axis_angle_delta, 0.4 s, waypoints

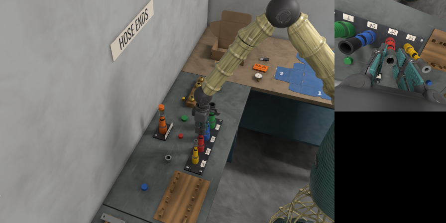R 693 -196 180, 0 1 -100, 14 99 0, 25. Base. Camera 555 838 1388, 20 -66 -72, -97 -25 -4

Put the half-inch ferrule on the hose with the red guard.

position: -0.1 0.0 -0.4; rotation: 0.36 -0.81 0.46 0.2; gripper: 0.0
base: 0.0 0.0 0.0
